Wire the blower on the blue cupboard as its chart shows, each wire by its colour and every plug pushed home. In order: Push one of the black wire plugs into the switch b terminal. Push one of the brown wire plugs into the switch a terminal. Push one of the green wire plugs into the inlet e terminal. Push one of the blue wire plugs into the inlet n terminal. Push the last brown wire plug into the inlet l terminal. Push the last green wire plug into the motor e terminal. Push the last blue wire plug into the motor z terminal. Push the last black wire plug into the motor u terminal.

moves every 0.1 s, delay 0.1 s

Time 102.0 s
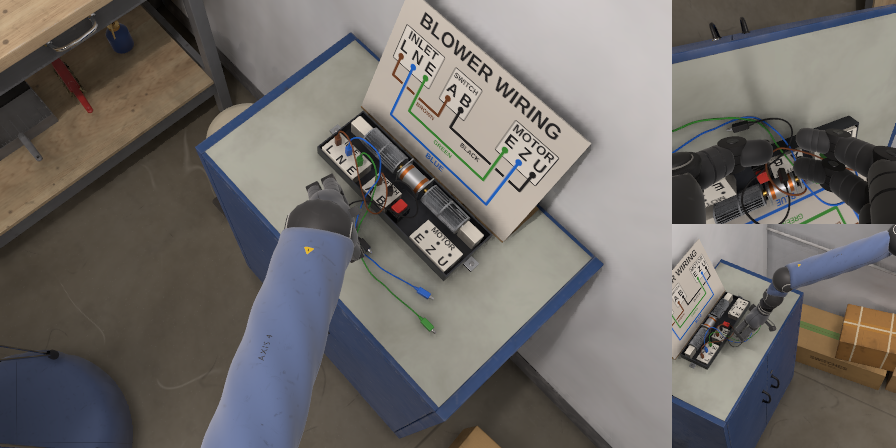C570 R508770350510591540464466587020t500478659i515520660m485521660e472649218

R511507489491535518500
R512506490490536515500
R511508490488537513500
R511507491488537510500
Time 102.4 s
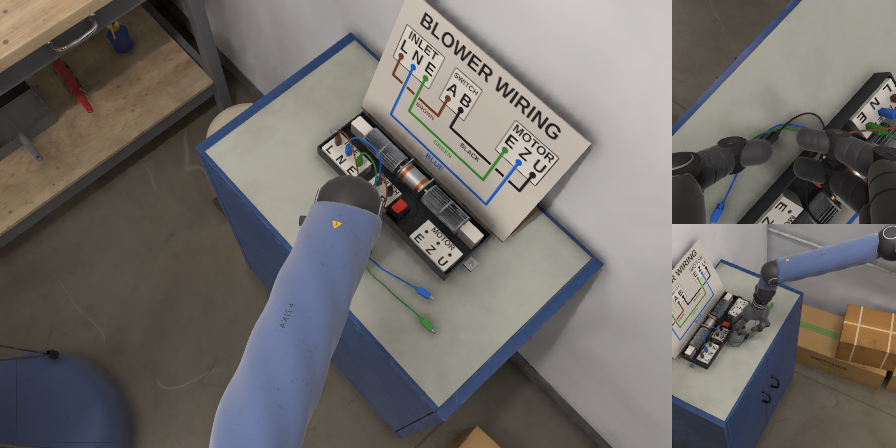C570 R513774345503597526520474594020t500478659i515520660m485521660e473651227

R510508492488535507500e500508540
R509513495488531505500e497510541
R508517499489527503500e496513545
R506523502491521501500
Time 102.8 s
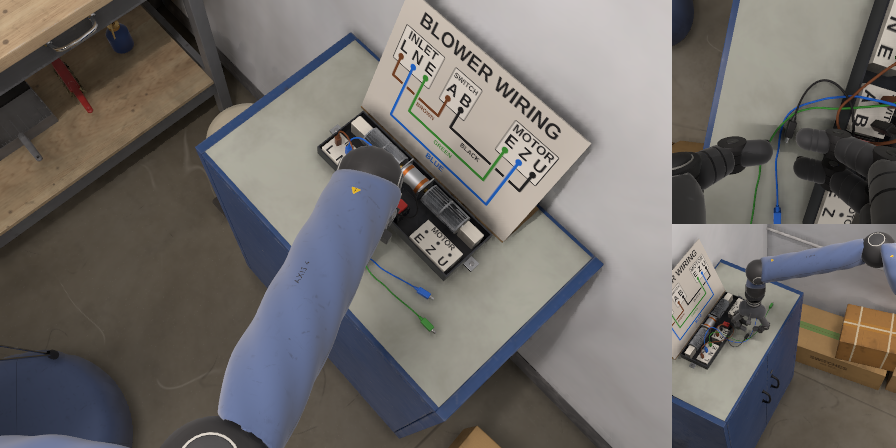C570 R518779342500600509565493576020t500478659i515520660m485521660e473654240

R505523505494515500500
R503519504496510499500
R501511502497506499500
R499504501498503499500
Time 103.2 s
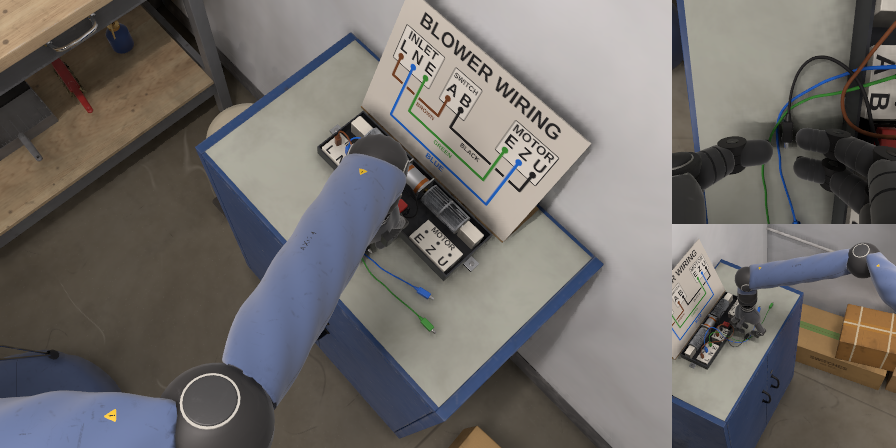C570 R521789343499600501579500561020t500478659i515520660m485521660e471660253

hold
hold
hold
hold
hold
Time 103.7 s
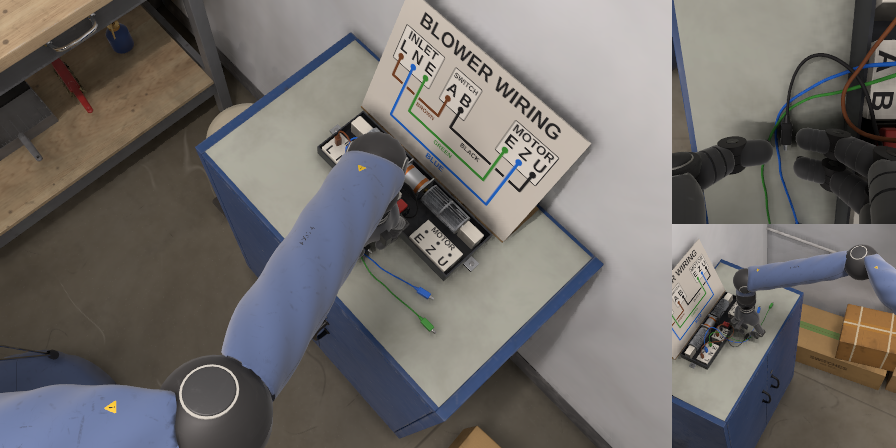C570 R521790343500600500580500560020t500478659i515520660m485521660e471661256

R499501501500499500500e498509504
R499505502500498500500e498510508
R499508502500497500500
R500506502
R499507500500499499500
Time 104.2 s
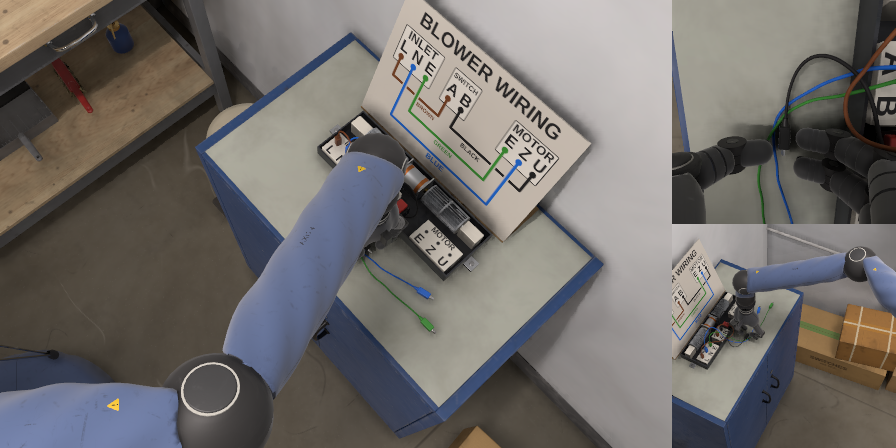C570 R521792344500600500578500562020t500478659i515520660m485521660e471663257

R498504500
hold
hold
hold
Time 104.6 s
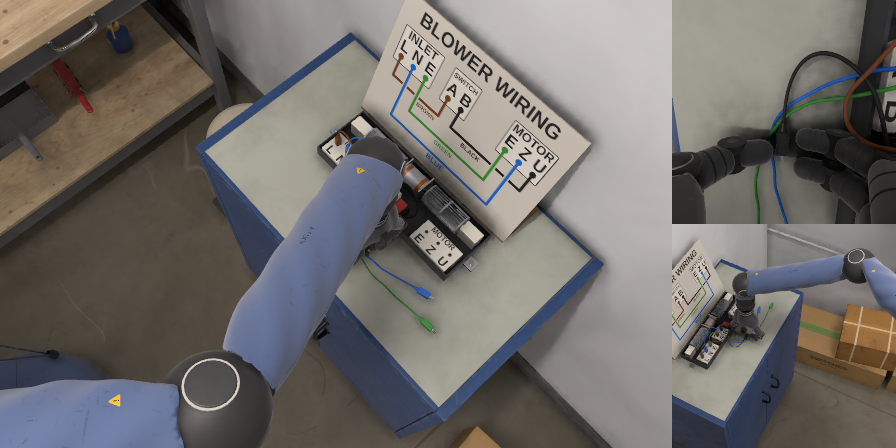C570 R521794344500600500578500563020t500478659i515520660m485521660e471665257

Rt500506500i500495500m500495500
hold
Ri500495500
Rt500504500i500495500m500495500
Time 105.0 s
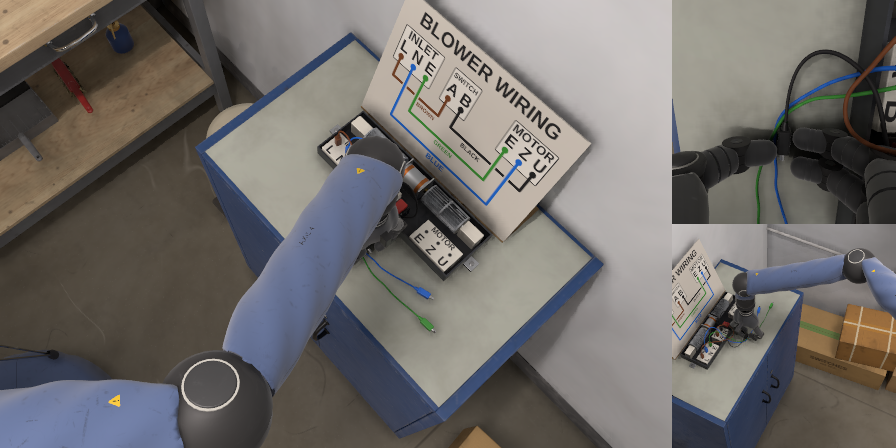C570 R521795344500600500578500563012t500482659i515517660m485517660e471665257

Ri500495500m500495500
Rt500498500i500499500m500495500
Rm500495500
Ri500501499m500495500
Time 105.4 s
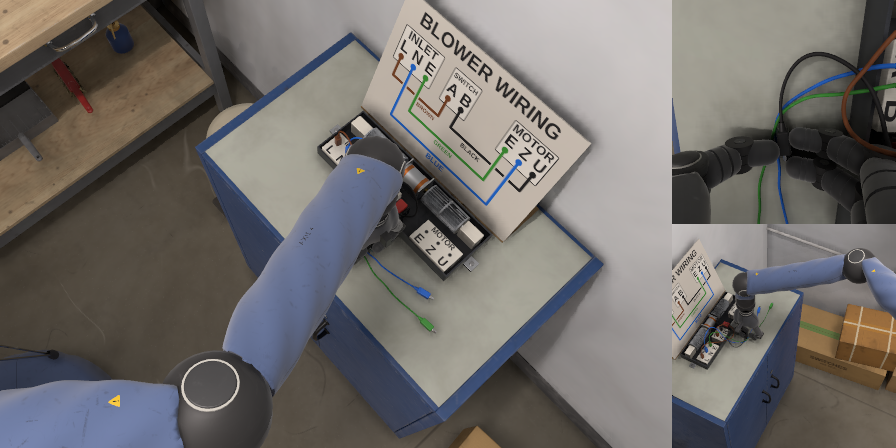C570 R521794344500600500578500563007t500483659i515514661m485512660e471665257

Rm500495500
Rt500501500i500499500m500500499
Rt500503499i500497499m500499499
Rt500505498i500496498m500499498
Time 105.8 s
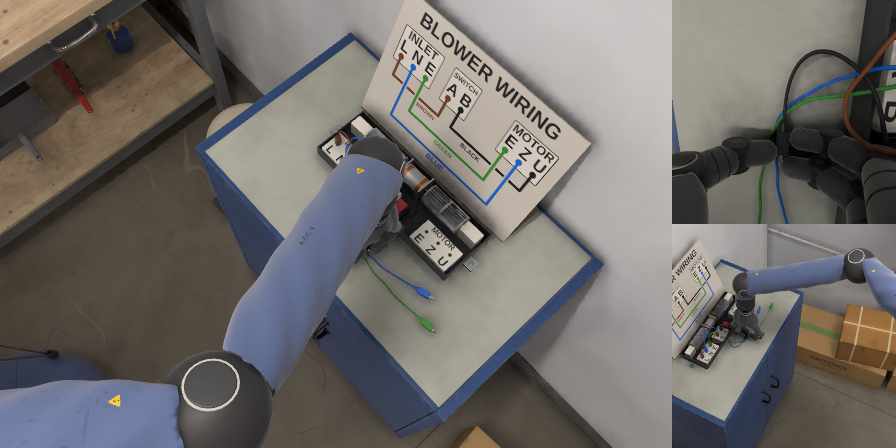C570 R521794344500600500578500563007t500482659i515515660m485509660e471665257

Ri500496498
Rm500497499
hold
hold
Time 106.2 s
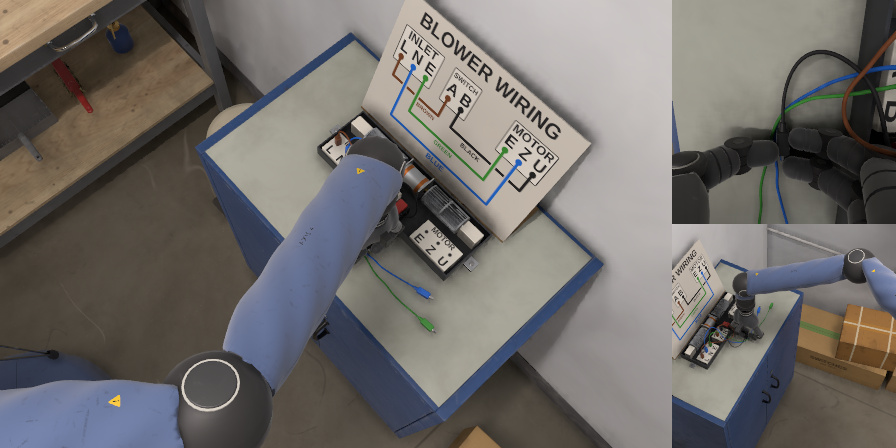C570 R521795344500600500578500563005t500484658i515513660m485509660e471665257

Rt500504499
hold
Rm500497498
Rt500504498i500496498
Rm500496498
R499497499
R499494499i500495498
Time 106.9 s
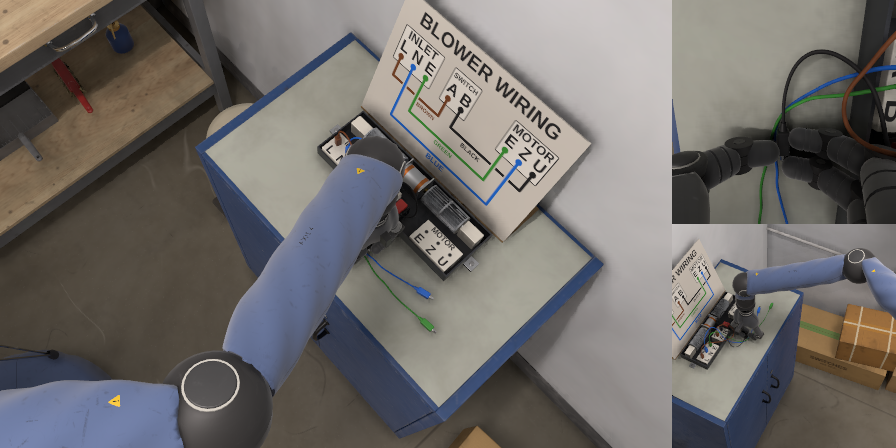C570 R521794344500600500578500563005t500484658i515513660m485509660e471665257

R498489498
R497485496t500505498
R496483493
R496484492
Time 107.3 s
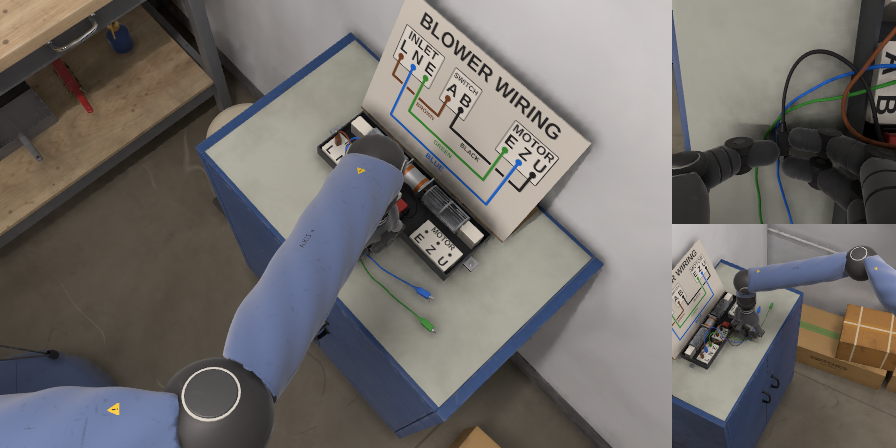C570 R521790343501600500578499563005t500484658i515513660m485509660e471663255

R497488494
R497494498
R498497500
hold
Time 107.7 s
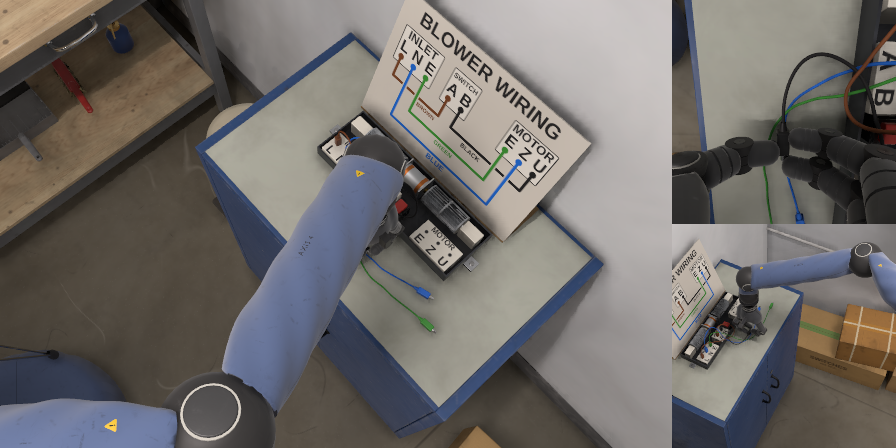C570 R520787341501600500578499563005t500484658i515513660m485509660e472661251

hold
R497499493
R494499485
R492501474
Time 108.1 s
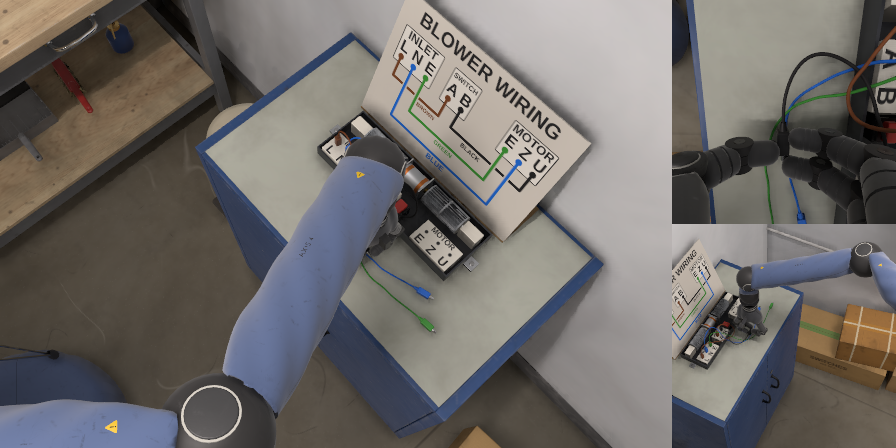C570 R520787340501600500578500563005t500484658i515513660m485509660e472661251

R490502469
R490506470e501501475
R491509475
R494511483
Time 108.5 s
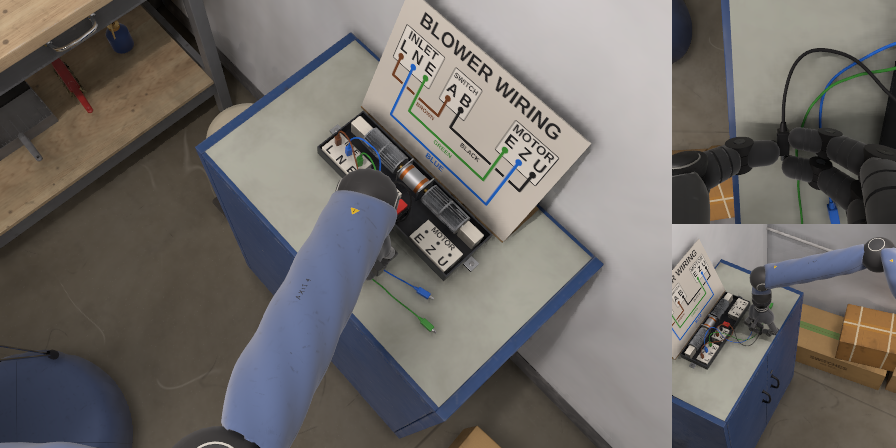C570 R516790328501600500578499563005t500484658i515513660m485509660e473660238

R496511491500500501500
R497509497
R498505499
R498501500
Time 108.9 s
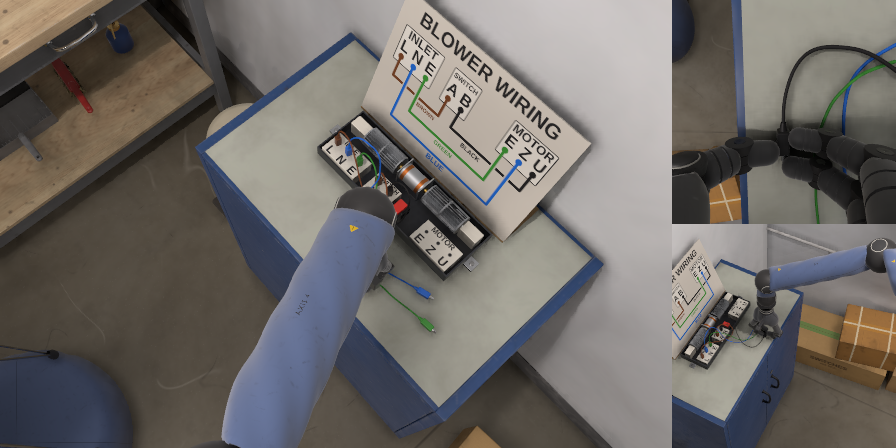C570 R515794325500600500578500563004t500484658i515513660m485509660e472662235

hold
R499499499
hold
Rt500504498i500496498m500497498
Rt500501500i500499500m500499500
Rt500499500i500501500m500501500
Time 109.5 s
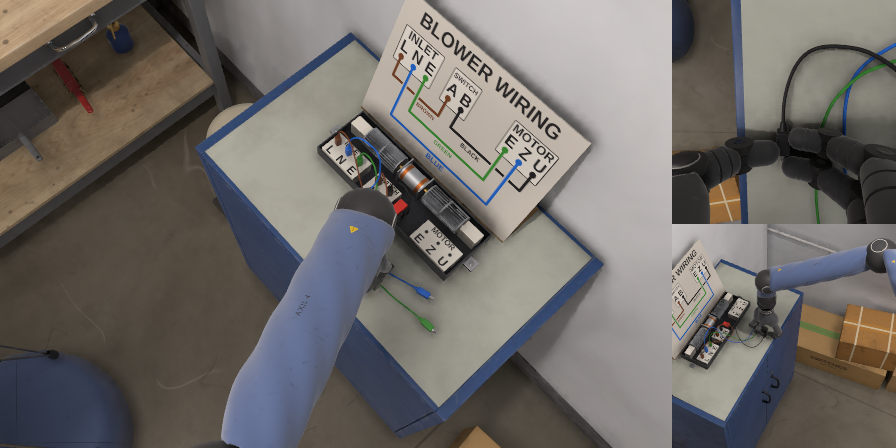C570 R515794325500600500578500563004t500484658i515513660m485509660e472663235

Rt500498500i500502500m500502500
Rt500497500i500504500m500504500
Rt500496500i500505500m500505500
R498498500t500494500i500506500m500510500
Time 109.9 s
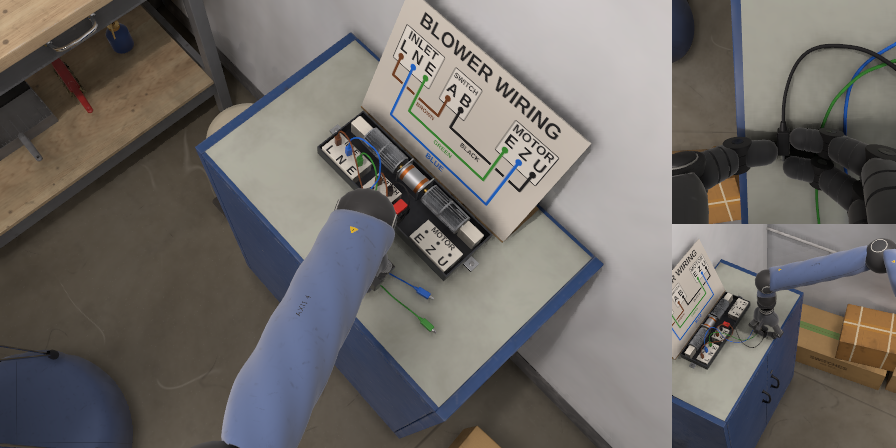C570 R515795324500600500578500563008t500482659i515515660m485511660e472663235

Rt500497500i500504500
hold
hold
hold
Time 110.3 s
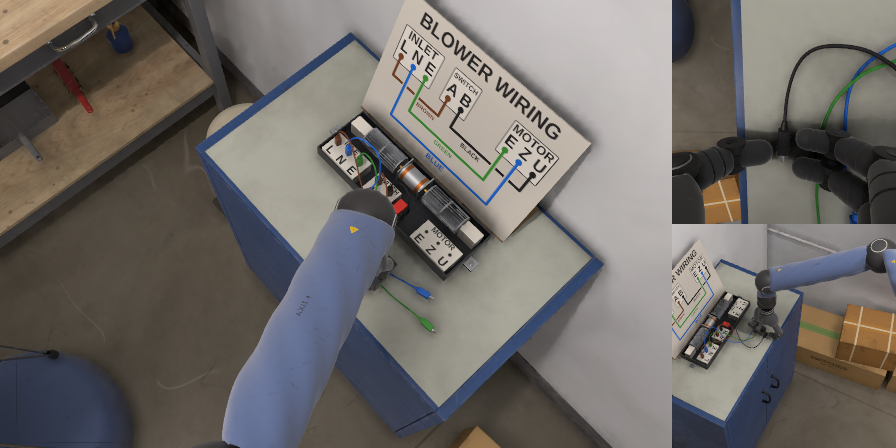C570 R515795324500600500578500563020t500477659i515520660m485520660e472663235

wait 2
R498495500
R499491499
R501485498
R504479495500499499500
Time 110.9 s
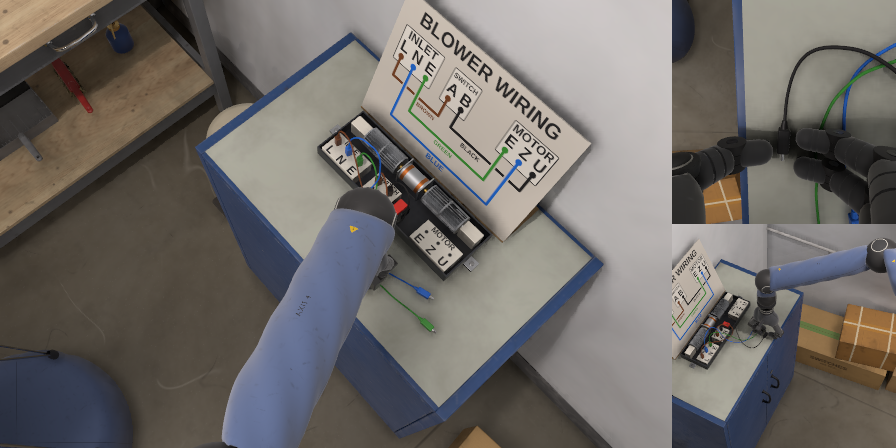C570 R515793324500600500578500563020t500478659i515521660m485521660e472662234

R511474491500498499500
R519474486500497500500
R530477481500496500500e501489498
R538482478500494499500e501490501
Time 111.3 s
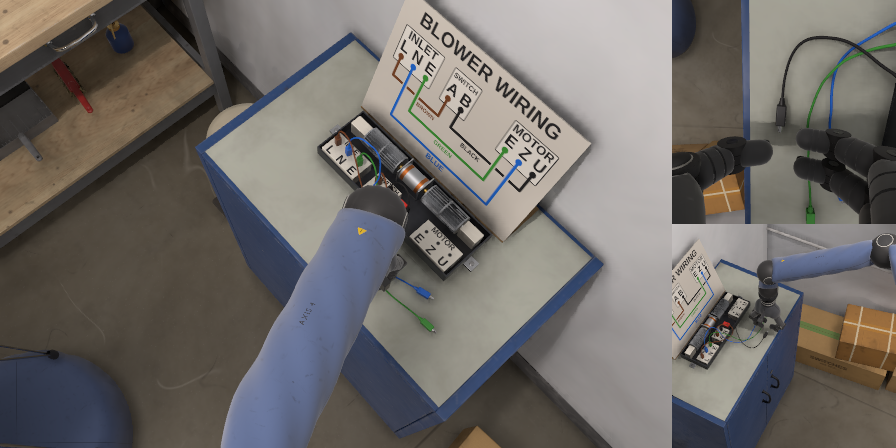C570 R520784321501600501576499565020t500478659i515521660m485521660e473658230

R543488477500493499500
R543494477499493500500
R538503480499494500500
R528510486499496500500
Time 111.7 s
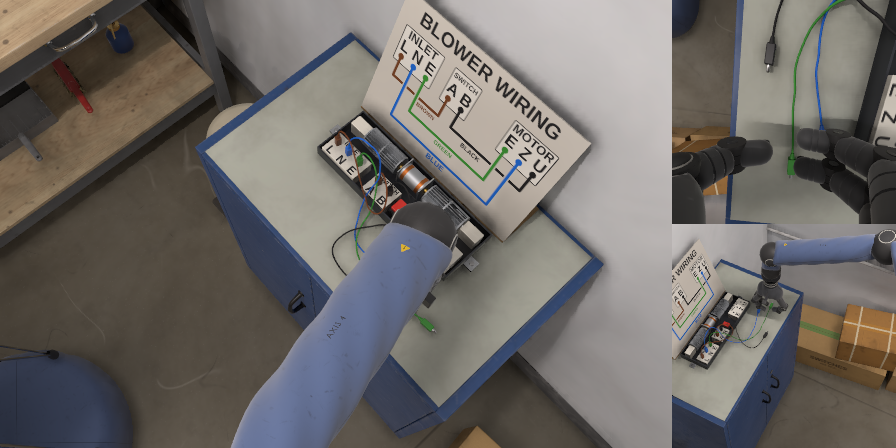C570 R537780311501600501570499572020t500478659i515521660m485521660e473655231

R516517491499497500500
R507519496
R501516498500499499500
R499512498
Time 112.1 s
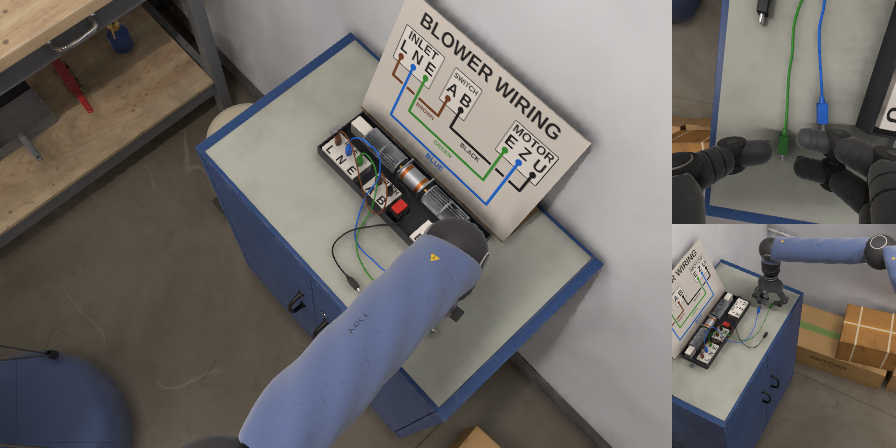C570 R546787307499600500566501575020t500478659i515521660m485521660e473659237

hold
R498500500
hold
hold
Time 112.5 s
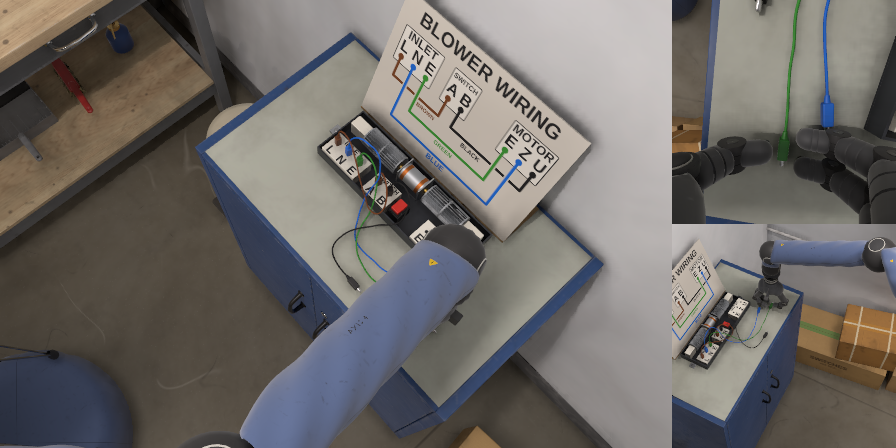C570 R546790307500600500566500575020t500478659i515521660m485521660e472661237

hold
hold
R497498500
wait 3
R502501497500503500500
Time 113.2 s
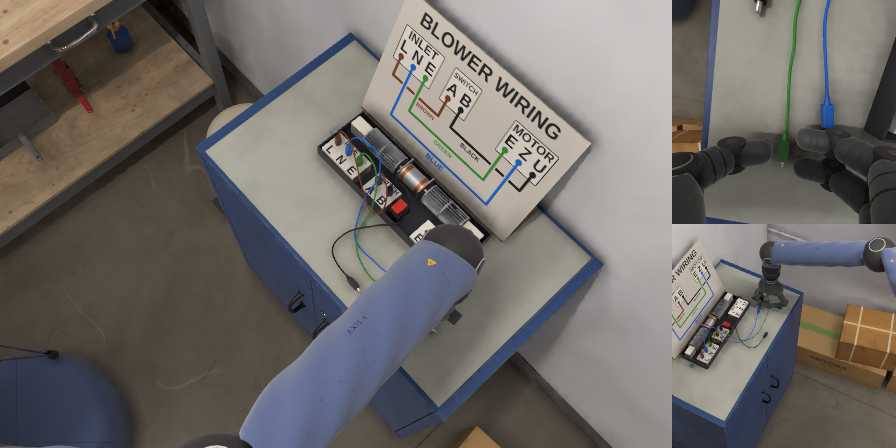C570 R546790307500600500566500575020t500478659i515521660m485521660e472661237

R505504494500505500500e498506511
R505508494500505500500
R502509498500504499500
R497507503
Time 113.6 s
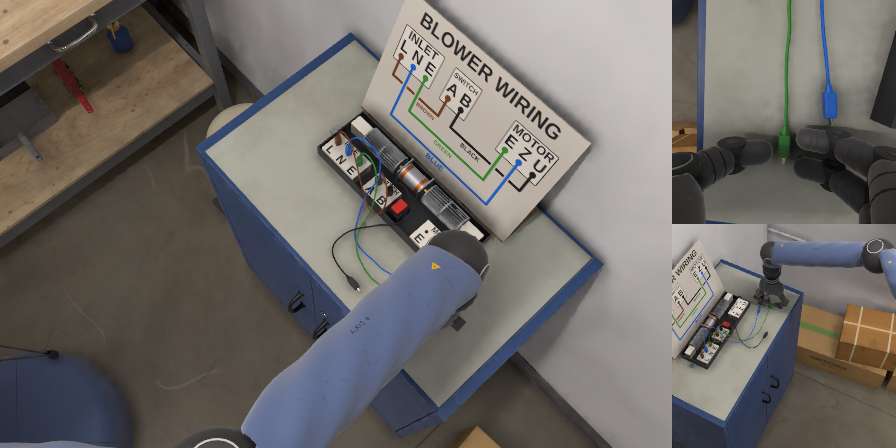C570 R548793305500600500570500571020t500478659i515521660m485521660e472662238

R492503506
R492501506
R495501502500500500500
R497501500
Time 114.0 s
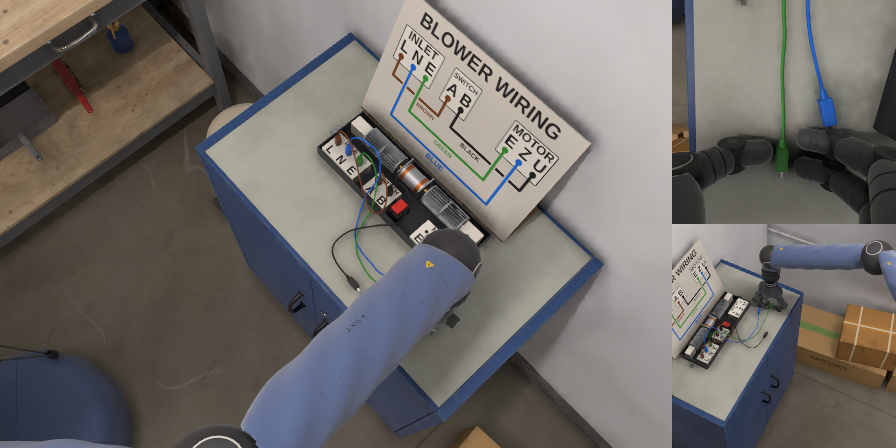C570 R547795307501600500571500570020t500478658i515520660m485520660e472663239

hold
hold
Rt500505500i500497500m500497500
Rt500506500i500496500m500495500
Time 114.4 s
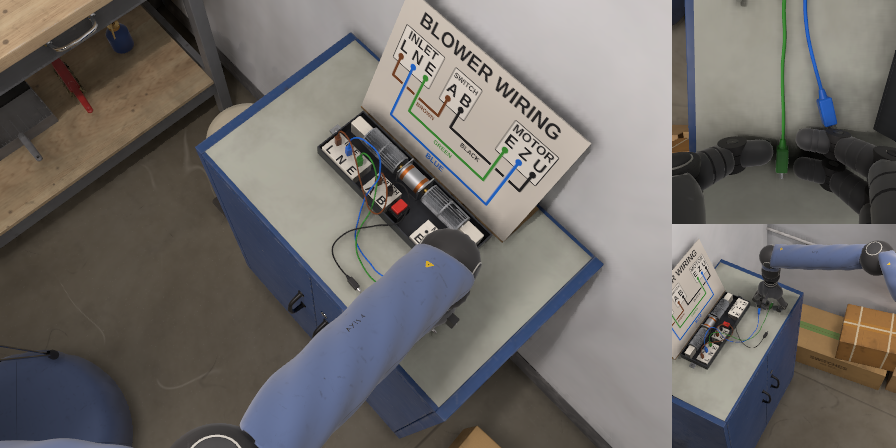C570 R547795307500600500571500570020t500478658i515520660m485520660e472664239

hold
Rt500503501i500496501m500496501
Rt500502501i500496501m500496501
Rt500502501i500496501m500496501
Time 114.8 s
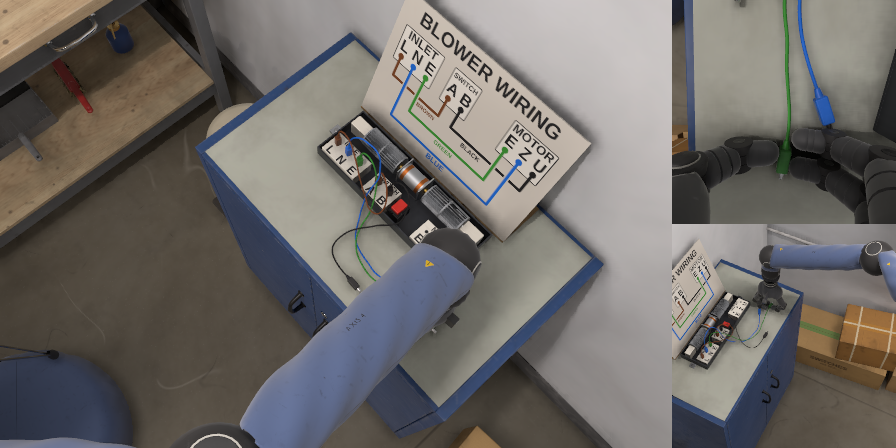C570 R547795307500600500571500570009t500484658i515516660m485516660e472664239

Rt500498500i500495500m500501500
Ri500495500m500501500
Ri500495500
Ri500495500
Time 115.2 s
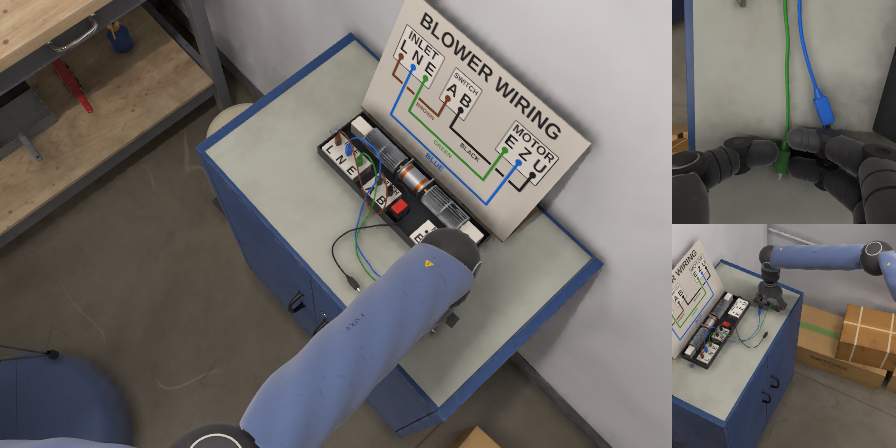C570 R547795307500600500571500570007t500483658i515511660m485515660e472664239

Rt500501500i500501500m500499500
Rt500504499i500500499m500498499
Rt500506498i500499499m500496499
hold
